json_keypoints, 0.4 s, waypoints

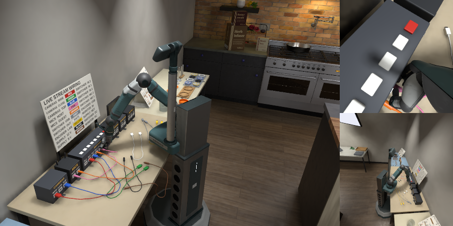R 319 466 886, -11 70 -70, 32 -64 -70, 8, tips 13 30 106, 18 61 107, 6 44 64. Base. Camera -1106 1233 2043, 62 -62 -48, -69 -72 3
{"arm": {"points": [332.4, 381.4, 969.9, 314.6, 474.9, 895.4, 323.5, 457.0, 876.1], "thumb": [13.1, 30.0, 106.0], "index": [18.1, 61.4, 107.3], "middle": [6.4, 44.2, 64.3]}, "base": [0.0, 0.0, 0.000]}

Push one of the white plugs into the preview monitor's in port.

{"arm": {"points": [287.4, 355.9, 1064.2, 264.1, 449.4, 991.0, 274.9, 430.3, 969.6], "thumb": [17.9, 29.5, 105.9], "index": [17.5, 64.2, 107.5], "middle": [6.4, 43.3, 73.6]}, "base": [-0.3, 0.0, 0.001]}
